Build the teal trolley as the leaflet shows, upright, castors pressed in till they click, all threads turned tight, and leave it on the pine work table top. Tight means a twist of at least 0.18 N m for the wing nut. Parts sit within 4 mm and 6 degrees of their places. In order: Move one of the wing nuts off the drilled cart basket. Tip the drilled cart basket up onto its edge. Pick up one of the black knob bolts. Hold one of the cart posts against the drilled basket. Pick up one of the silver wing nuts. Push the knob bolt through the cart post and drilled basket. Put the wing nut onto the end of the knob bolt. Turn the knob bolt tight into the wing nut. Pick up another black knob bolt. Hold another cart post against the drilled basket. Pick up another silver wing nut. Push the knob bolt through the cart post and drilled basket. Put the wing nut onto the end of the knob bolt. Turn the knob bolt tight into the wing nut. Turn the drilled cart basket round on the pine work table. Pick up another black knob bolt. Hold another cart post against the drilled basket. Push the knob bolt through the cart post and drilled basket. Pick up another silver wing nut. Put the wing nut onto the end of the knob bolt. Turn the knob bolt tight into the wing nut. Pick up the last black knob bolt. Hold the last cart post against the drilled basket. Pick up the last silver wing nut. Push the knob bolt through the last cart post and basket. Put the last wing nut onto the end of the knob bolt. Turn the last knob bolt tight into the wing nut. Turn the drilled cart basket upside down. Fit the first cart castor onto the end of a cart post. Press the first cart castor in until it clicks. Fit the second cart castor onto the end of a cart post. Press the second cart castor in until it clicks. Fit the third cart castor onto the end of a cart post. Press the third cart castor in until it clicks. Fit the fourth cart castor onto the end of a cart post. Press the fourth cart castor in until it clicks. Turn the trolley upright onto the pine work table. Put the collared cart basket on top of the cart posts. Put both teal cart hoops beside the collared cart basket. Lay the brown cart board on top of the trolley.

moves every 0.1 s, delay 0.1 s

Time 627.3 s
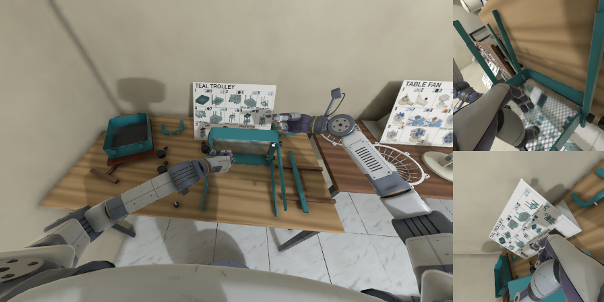C550 R543589366400500508507555583072t515488623i515605624m506544574r490540566l478539559e617598265 L494618344504529596407466514034t515477624i523429625m506429625r490460566l478461560e399614272 E505549

L500496499488493488500
L500495498488492488500
L499494498488492489500
L498495499488493489500
L498495499488493488500
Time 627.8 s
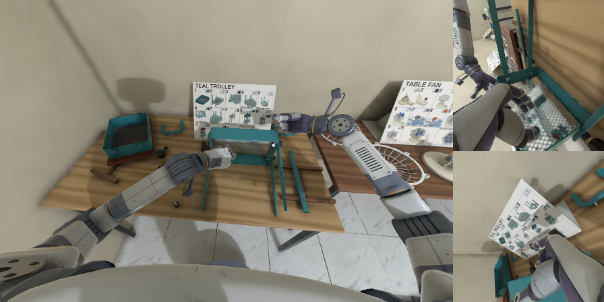C550 R543589366400500508507555583072t515488623i515605624m506544574r490540566l478539559e617598265 L493617343500550586401490506034t515477624i523429625m506429625r490460566l478461560e402617272 E505549

L498494498487493488500
L498495498488493489500
L499497499493496493500
hold
hold
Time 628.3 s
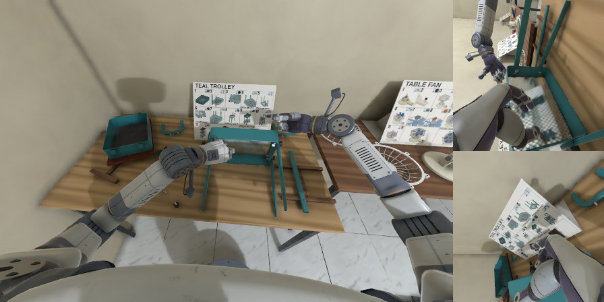C550 R543589366400500508507555583072t515488623i515605624m506544574r490540566l478539559e617598265 L493615342502565576400508496034t515477624i523429625m506429625r490460566l478461560e403618271 E505549

hold
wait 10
L499498500495497495500
L497495499489494490500
L496494498487493489500e506506496
L496494498487493489500
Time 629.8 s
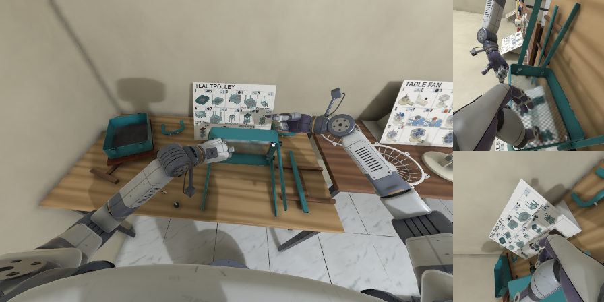C550 R543589366400500508507555583072t515488623i515605624m506544574r490540566l478539559e617598265 L492614342504571571401514491034t515477624i523429625m506429625r490460566l478461560e404619270 E505549

L495495498488493488500
L495495499488493488500
L495494498488494489500
L494494498487494489500
L493495498487493488500
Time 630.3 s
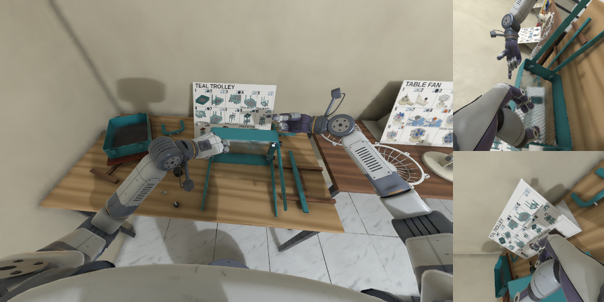C550 R543590366400500508507555583072t515488623i515605624m506544574r490540566l478539559e617598265 L490612340513583554409531474034t515477624i523429625m506429625r490460566l478461560e406621268 E505549

L493495499487493488500
L493494499488494489500
L493494498488494489500
L492494498487494489500
L492494498487494489500
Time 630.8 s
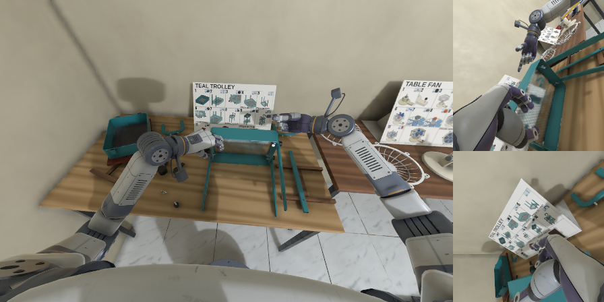C550 R543590366400500508507555583072t515488623i515605624m506544574r490540566l478539559e617598265 L487609338527590535421541454034t515477624i523429625m506429625r490460566l478461560e406622265 E505549

L492495499487494489500
L492495498487494489500
L492494498487494489500
L492494498487494488500
L491495498487494488500e505505494
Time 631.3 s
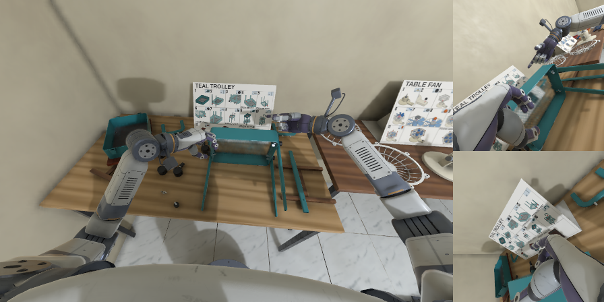C550 R543590366400500508507555583072t515488623i515605624m506544574r490540566l478539559e617598265 L483606336543589517437543436034t515477624i523429625m506429625r490460566l478461560e406624263 E505549

L491495498486494489500e505505494
L492494498486494489500
L492494498487495489500
L491495497487495489500
L492494497487494489500
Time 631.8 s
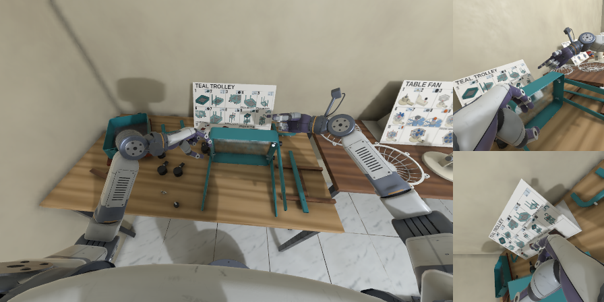C550 R543590366400500508507555583072t515488623i515605624m506544574r490540566l478539559e617598265 L479602335563578499455536418034t515477624i523429625m506429625r490460566l478461560e408626259 E505549

L492494497486494488500
L492494497486494488500
L492495497487494489500
L493495497487495489500
L493495497487495489500
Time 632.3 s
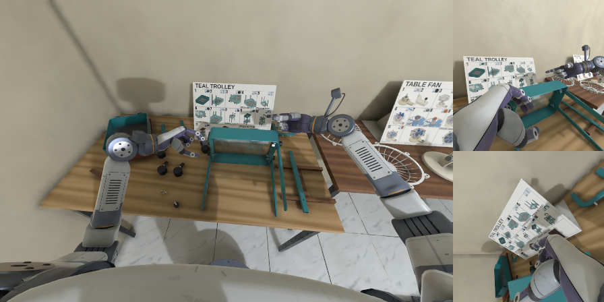C550 R543590366400500508507555583072t515488623i515605624m506544574r490540566l478539559e617598265 L475598332579561490471521407034t515477624i523429625m506429625r490460566l478461560e410628255 E505549

L493494497486494489500
L493494496486494489500
L494494496487495489500e508505492
L494494496487495488500e508505492
L494494496487495489500e506504492
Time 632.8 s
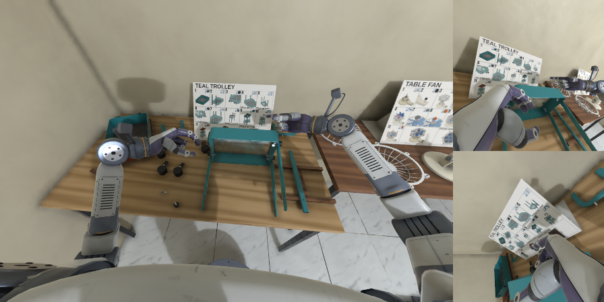C550 R543590366400500508507555584072t515488623i515605624m506544574r490540566l478539559e617598265 L472594330591539486484501401034t515477624i523429625m506429625r490460566l478461560e413630250 E505549

L494495495487495489500
L494494495487495488500
L495494495487496489500
L495494496487496489500
L495495496488496489500
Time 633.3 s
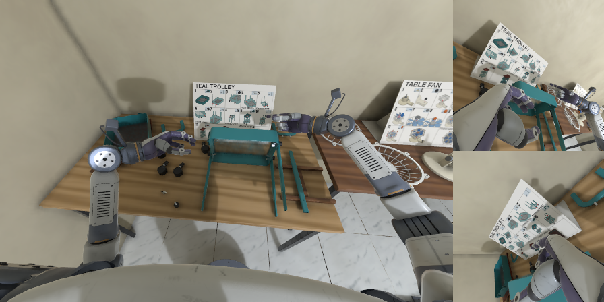C550 R543590366400500508507555584072t515488623i515605624m506544574r490540566l478539559e617598265 L469590328598518487491481402034t515477624i523429625m506429625r490460566l478461560e415632246 E505549

L496496496490496490500
L497496497493497493500
L499497498495499496500
L499499499497500498500
hold
